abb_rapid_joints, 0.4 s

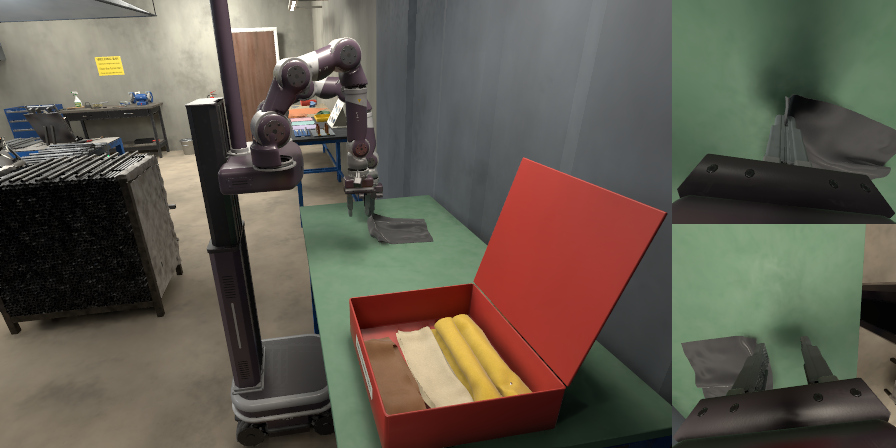R joints -13 29 32 118 5 2 -81, 326 -129 148, -1 0 -100, -100 2 1, 46. L joints -14 55 28 87 0 10 -81, 418 102 44, -1 0 -100, 100 -7 -1, 3. Torso joints 882. Base. Camera 107 -1323 631, 11 91 -40, 99 -13 -4
T_ROB_R: MoveAbsJ [-12.7,28.8,32.2,117.6,4.6,1.8,-80.8], vmax, fine, tool0;
T_ROB_R: g_MoveTo 46.2;
T_ROB_L: MoveAbsJ [-13.7,55.2,28.3,87.5,0.0,9.5,-80.5], vmax, fine, tool0;
T_ROB_L: g_MoveTo 2.6;
Set_torso [882.5];
Set_base [0.0,0.0,0.0];

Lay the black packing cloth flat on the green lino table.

T_ROB_R: MoveAbsJ [-17.7,29.2,32.3,115.0,2.5,3.9,-73.7], vmax, fine, tool0;
T_ROB_L: MoveAbsJ [-6.4,53.8,27.2,90.1,1.0,9.5,-86.8], vmax, fine, tool0;
T_ROB_L: g_MoveTo 0.4;
Set_torso [879.1];
Set_base [0.1,0.2,0.0];
